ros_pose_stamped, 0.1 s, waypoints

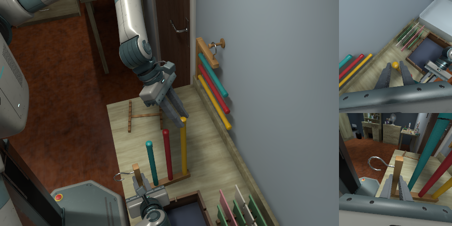R 410 -193 113, -9 89 -45, 99 10 0, 19. L 585 -169 350, 39 -30 -87, -62 -78 -1, 30. Base. Camera 428 -739 1029, 14 66 -74, 96 -27 -6
right_pose: {position: {x: 0.4096, y: -0.1935, z: 0.1126}, orientation: {x: -0.570, y: -0.631, z: -0.353, w: 0.390}}
right_gripper: {position: 0.0193}
left_pose: {position: {x: 0.5851, y: -0.1686, z: 0.3497}, orientation: {x: 0.913, y: -0.321, z: 0.240, w: 0.079}}
left_gripper: {position: 0.0297}
base: {forward: 0.0000, left: 0.0000, turn_left: 0.000}

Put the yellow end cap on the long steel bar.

right_pose: {position: {x: 0.4096, y: -0.1932, z: 0.1127}, orientation: {x: -0.567, y: -0.637, z: -0.349, w: 0.389}}
right_gripper: {position: 0.0000}
left_pose: {position: {x: 0.5849, y: -0.1691, z: 0.3508}, orientation: {x: 0.912, y: -0.321, z: 0.242, w: 0.078}}
left_gripper: {position: 0.0288}
base: {forward: -0.0003, left: -0.0005, turn_left: 0.000}
